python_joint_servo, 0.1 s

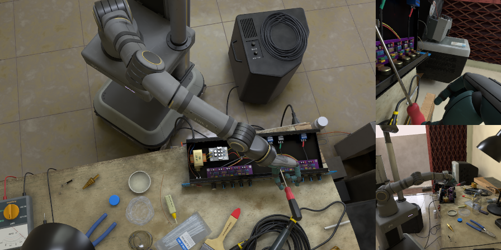R joints -55 69 52 53 -62 11 -45, 188 715 800, 48 62 -62, -71 69 13, 20, tips 13 17 104, 12 62 106, 6 37 62. Torso joints 368. Camera 464 552 1806, -25 -17 -95, -56 83 0
arm.servo_j([-0.960, 1.200, 0.909, 0.920, -1.074, 0.193, -0.789])
arm.gripper.move(0.020)
arm.move_thumb(0.013, 0.017, 0.104)
arm.move_index(0.012, 0.062, 0.106)
arm.move_middle(0.006, 0.037, 0.062)
torso.move(0.368)

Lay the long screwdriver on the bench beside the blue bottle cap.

arm.servo_j([-0.963, 1.206, 0.910, 0.913, -1.075, 0.193, -0.793])
